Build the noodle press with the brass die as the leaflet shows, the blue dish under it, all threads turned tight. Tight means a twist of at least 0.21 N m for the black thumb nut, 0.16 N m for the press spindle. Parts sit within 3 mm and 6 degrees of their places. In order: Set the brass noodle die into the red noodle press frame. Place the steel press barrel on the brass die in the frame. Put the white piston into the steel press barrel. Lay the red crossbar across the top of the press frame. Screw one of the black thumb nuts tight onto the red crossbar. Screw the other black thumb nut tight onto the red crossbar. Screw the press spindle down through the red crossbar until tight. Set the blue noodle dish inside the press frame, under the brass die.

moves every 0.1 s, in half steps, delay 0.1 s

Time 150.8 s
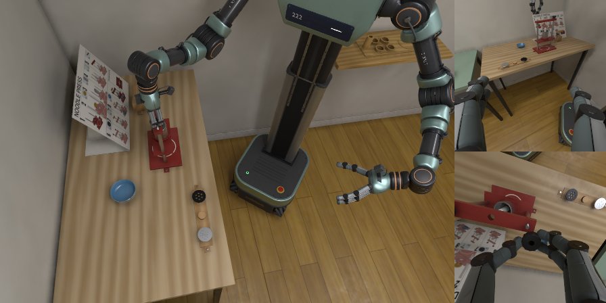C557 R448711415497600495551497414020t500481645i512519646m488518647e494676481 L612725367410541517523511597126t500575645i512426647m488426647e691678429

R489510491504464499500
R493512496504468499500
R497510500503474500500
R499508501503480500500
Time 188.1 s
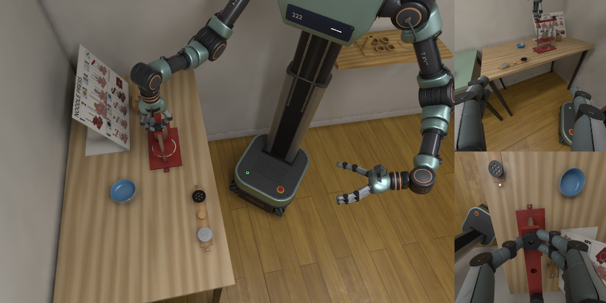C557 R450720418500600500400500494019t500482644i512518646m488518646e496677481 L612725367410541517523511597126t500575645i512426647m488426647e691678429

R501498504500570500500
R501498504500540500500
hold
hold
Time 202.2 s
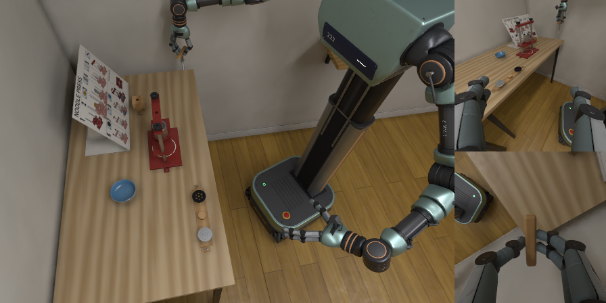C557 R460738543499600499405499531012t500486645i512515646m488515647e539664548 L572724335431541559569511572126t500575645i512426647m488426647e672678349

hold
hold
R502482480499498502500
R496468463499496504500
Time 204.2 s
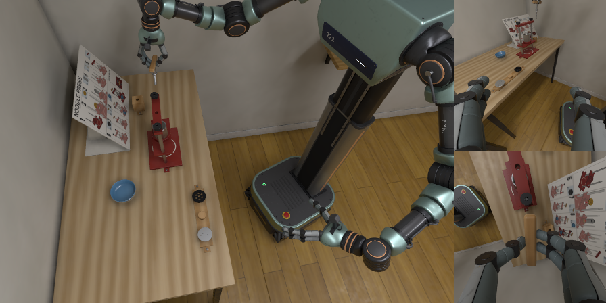C557 R442694469491600495400491497012t500486645i512515646m488515647e517664497 L572725335431541559569511572126t500575645i512426647m488426647e672678349

R498460398503486497500
R504470399504486495500
R511486403505486495500
R518504416505488495500
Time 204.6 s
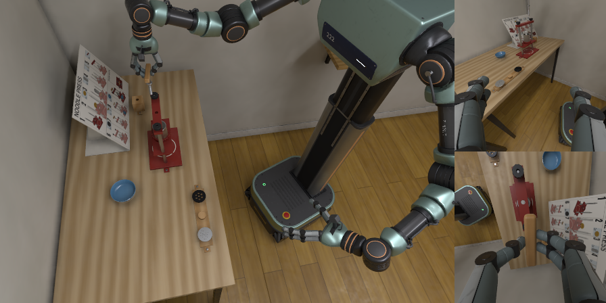C557 R442688448495600497401495487012t500486645i512515646m488515647e515655478 L572725335431541559569511572126t500575645i512426647m488426647e672678349

R521520433504490495500
R518526453504492495500
R513524475501494496500
R510516488501496498500t500525487i500480491m500478490
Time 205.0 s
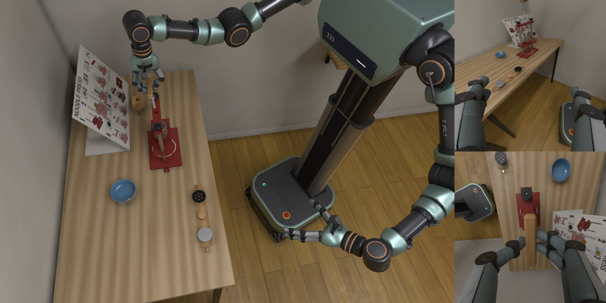C557 R445693436499600500402499481012t500486645i512515646m488515647e516652470 L572725334431541559569511572126t500575645i512426647m488426647e672678349

R507508496
hold
hold
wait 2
R501498504
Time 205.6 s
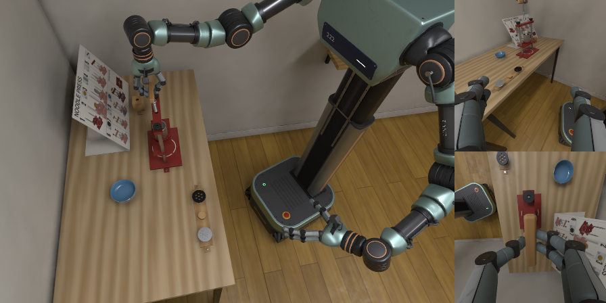C557 R446694435499600500402499480012t500486645i512515646m488515647e517652469 L572725335431541559569511572126t500575645i512426647m488426647e672678349

R500498508
hold
hold
R503498503
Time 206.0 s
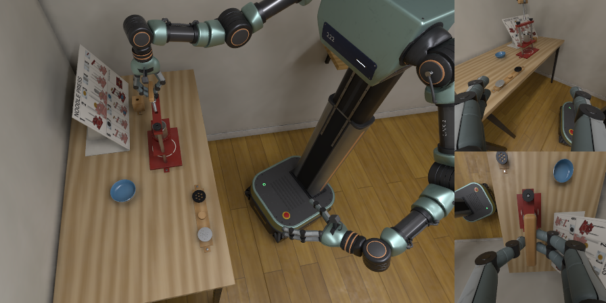C557 R446695436499600500402499480012t500486645i512515646m488515647e517652470 L572725335431541559569511572126t500575645i512426647m488426647e672678349

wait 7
R503500505
R504504507
R504510507
R503514505
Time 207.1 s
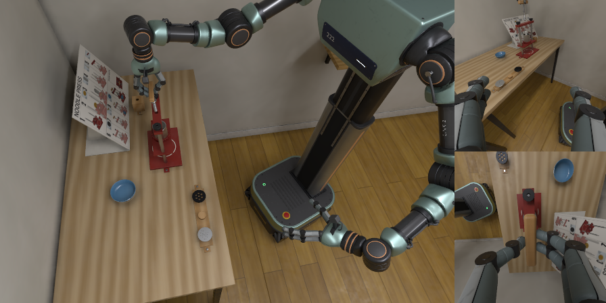C557 R446695436499600500402499480012t500486645i512515646m488515647e517654470 L572725335431541559569511572126t500575645i512426647m488426647e672678349

R501518502
R502520501
R504516501
R503510503
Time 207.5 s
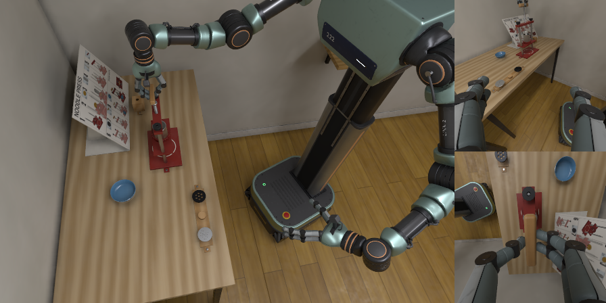C557 R446699436499600500402499480012t500486645i512515646m488515647e517654470 L572725335431541559569511572126t500575645i512426647m488426647e672678349

hold
hold
hold
hold
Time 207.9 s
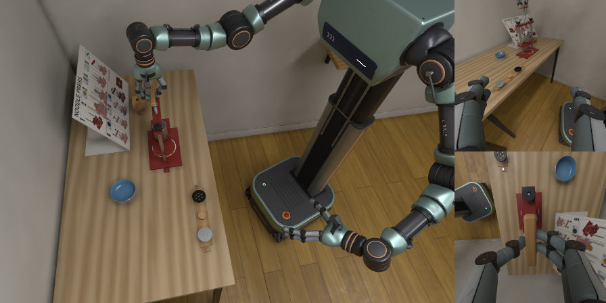C557 R446700436499600500402499480012t500486645i512515646m488515647e518655470 L572725335431541559569511572126t500575645i512426647m488426647e672678349

R501500502501508498500
R501500502501518498500
R501500504499530498500
R501500504498542499500
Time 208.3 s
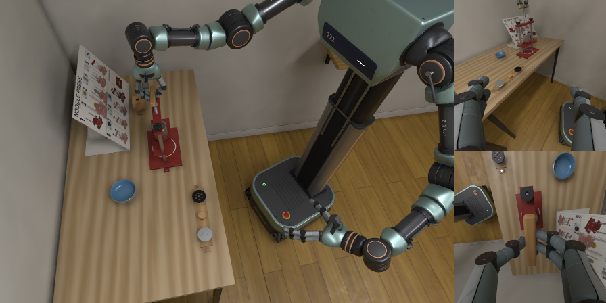C557 R446700436500600500400500492012t500486645i512515646m488515647e517654470 L572725335431541559569511572126t500575645i512426647m488426647e672678349

R503502505498568499500
R503502505500592500500
R503502505501606498500
R503502505501606498500
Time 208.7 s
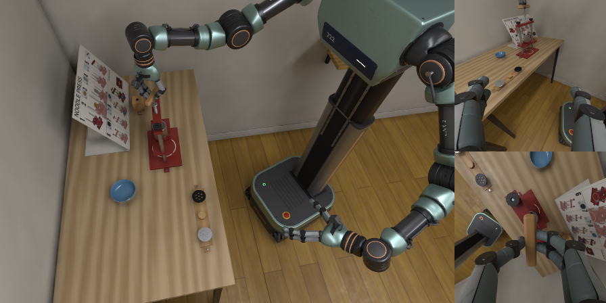C557 R446701436500600500413500549012t500486645i512515646m488515647e517654470 L572725334431541559569511572126t500575645i512426647m488426647e672678349

R503502505500606500500
R505502505500604500500
R505502504500588500500
R505502504501566498500
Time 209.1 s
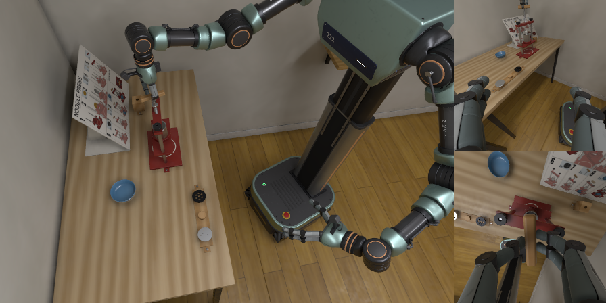C557 R445701436500600500466500594012t500486645i512515646m488515647e517654470 L572725335431541559569511572126t500575645i512426647m488426647e672678349

R505500504501538498500
R505500504500514500500
hold
hold
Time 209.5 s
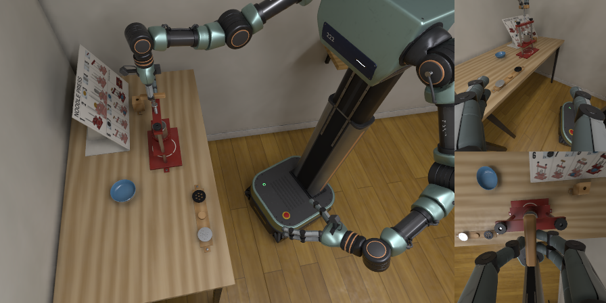C557 R445701436500600500482500598012t500486645i512515646m488515647e517654470 L572725335431541559569511572126t500575645i512426647m488426647e672678349

Rt500519491i500485494m500483493
Rt500507497i500495498m500494498
Rt500499500i500501500m500501500
Rt500498500i500502500m500502500
Rt500497500i500503500m500503500
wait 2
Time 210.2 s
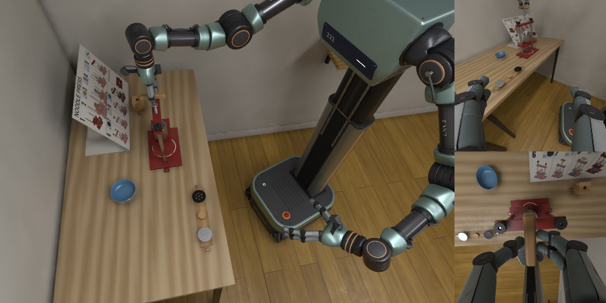C557 R446701437500600500482500598020t500481646i512518646m488518647e517654470 L572725335431541559569511572126t500575645i512426647m488426647e672678349

Rt500499500i500499500
Rt500499500i500499500
R501496502
R501492502
R503482503i500501501
R503472503
R504470495495500509500
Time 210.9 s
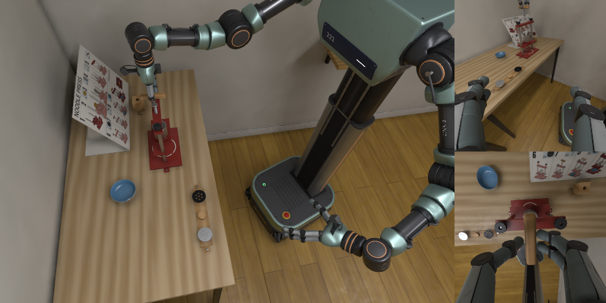C557 R446700437500600500482500598020t500481646i512518646m488518647e517654470 L572725335431541559569511572126t500575645i512426647m488426647e672678349

R507476483491500518500
R512486472488500526500
R515490469487500532500
R516494467486500534500
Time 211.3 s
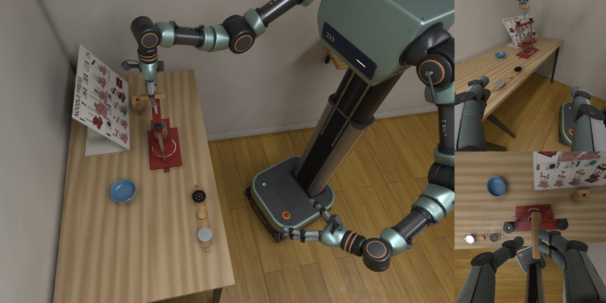C557 R446695433489599495482503598021t500481646i512519647m488519647e521661471 L572725335431541559569511572126t500575645i512426647m488426647e672678349

R513494470485500531500
R507494483491500518500
hold
hold
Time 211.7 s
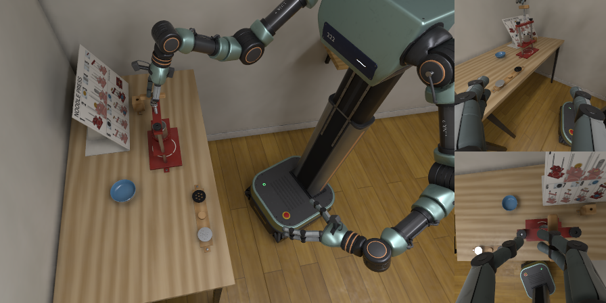C557 R448694426469594486481508598021t500481646i512519647m488519647e530671471 L572725335431541559569511572126t500575645i512426647m488426647e672678349

hold
hold
hold
R501502502t500505500i500494500m500494500
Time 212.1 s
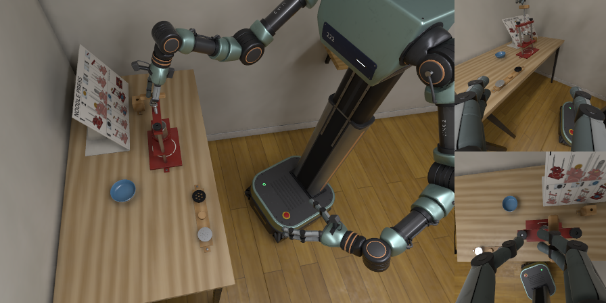C557 R448694426470594486481508598021t500481646i512519647m488519647e529671471 L572725335431541559569511572126t500575645i512426647m488426647e672678349

R498506501
R493514502t500505500i500494500m500494500
R489518503t500505500i500493500m500494500
R482520505t500505500i500494500m500494500
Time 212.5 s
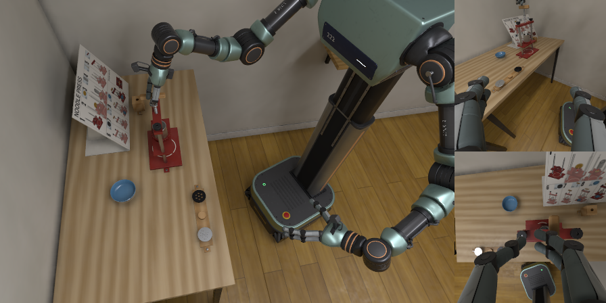C557 R447696426470594486481508598011t500485646i512514647m488514647e529671471 L572725335431541559569511572126t500575645i512426647m488426647e672678349

R474518509t500505500i500493499m500494500
R466512515t500505500i500494499m500494499
R466510526t500503500i500498500m500499500
R465508542t500507497i500494498m500498499
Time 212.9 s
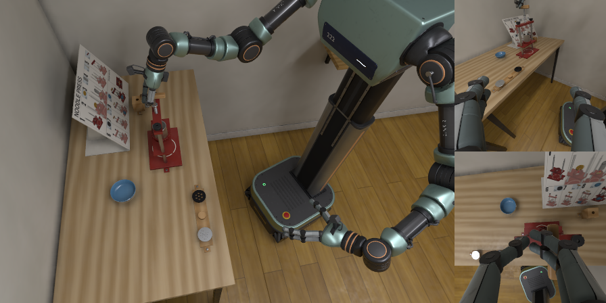C557 R443699427470594486481508598000t500491646i512506647m488503646e527669472 L572725334431541559569511572126t500575645i512426647m488426647e672678349

R471508558t500516492i500488494m500493496
R485508566t500510495i500492496m500497498
R504506566t500502499i500499500m500501501
R527504558t500501500i500500501m500502501
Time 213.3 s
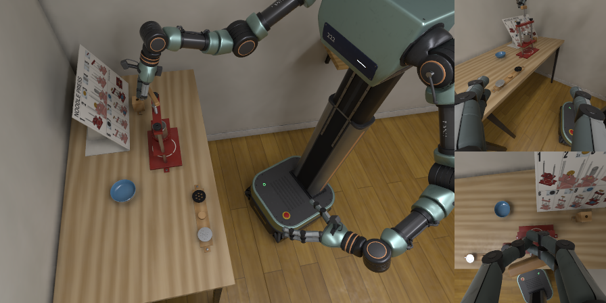C557 R437701438470594486481508598000t500495644i512502645m488501645e524670480 L572725335431541559569511572126t500575645i512426647m488426647e672678349

R543500546m500501501
R554500530
R557498512m500499500
R557502496t500506497i500495497m500496498
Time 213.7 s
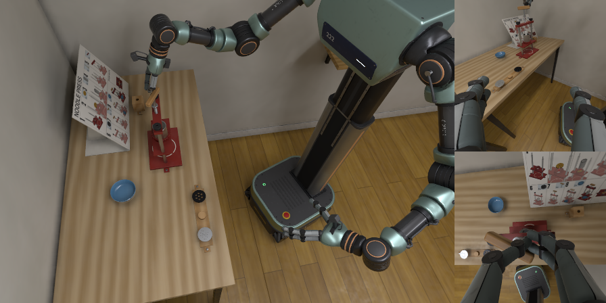C557 R445701446469594486481508598000t500494645i512503646m488503646e530678488 L572724335431541559569511572126t500575645i512426647m488426647e672678349

R554502480t500514492i500489494m500489495
R544502463t500515492i500488494m500488495
R531500451t500510494i500492496m500492496
R516500444t500503498i500497499m500498499
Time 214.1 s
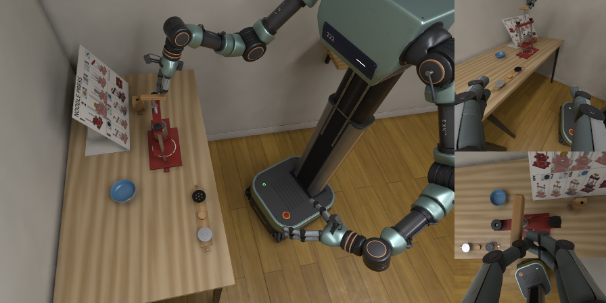C557 R455702441469594486481508598000t500497644i512502645m488501645e536681483 L572724335431541559569511572126t500575645i512426647m488426647e672678349

R498500443t500499500i500501500m500501500
R478500448t500503499i500497499m500498499
R462502458t500512494i500490495m500491496
R453502476t500521487i500482490m500483491
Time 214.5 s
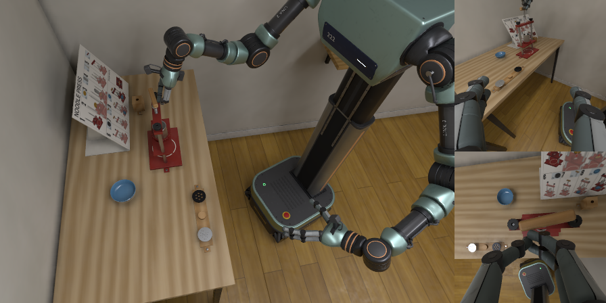C557 R454702430470594486481508598000t500495644i512503646m488503645e535679475 L572725335431541559569511572126t500575645i512426647m488426647e672678349

R445500490t500522486i500482490m500482490
R443500511
R449502527m500484491
R459502542t500517489i500487493m500488493
